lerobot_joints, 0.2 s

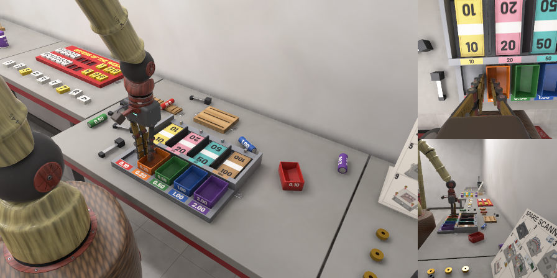R joints -33 -12 38 124 0 29 8, 315 185 40, 1 0 -100, 42 -91 0, 16. Torso joints 191. Base. Camera 93 -507 630, 43 68 -60, 86 -51 4
{"j1.pos": -32.9, "j2.pos": -11.8, "j3.pos": 38.0, "j4.pos": 123.6, "j5.pos": 0.0, "j6.pos": 29.4, "j7.pos": 7.8, "grip.pos": 12, "t1.pos": 190.9, "forward.pos": 0.0, "left.pos": 0.0, "turn_left.pos": 0.0}

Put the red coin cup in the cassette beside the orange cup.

{"j1.pos": -32.9, "j2.pos": -12.3, "j3.pos": 37.6, "j4.pos": 123.8, "j5.pos": -0.1, "j6.pos": 30.1, "j7.pos": 7.8, "grip.pos": 12, "t1.pos": 190.9, "forward.pos": -0.1, "left.pos": -0.1, "turn_left.pos": 0.0}
